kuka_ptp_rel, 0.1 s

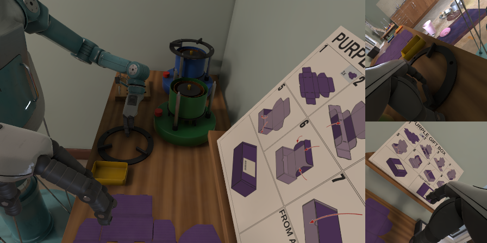R joints 105 77 -64 106 -105 75 -151, 523 -408 445, 29 0 -96, 96 0 29, 96, tips 15 -12 123, 21 106 124, 4 106 125. L joints 28 42 -30 97 78 -76 -61, 420 214 19, 0 0 -100, -7 100 0, 48, tips 15 -5 124, 15 -92 126, 6 -44 72. Torso joints 304. Base. Camera 654 -555 710, -3 78 -63, 99 12 10

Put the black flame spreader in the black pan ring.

L: GRIP(46.1)
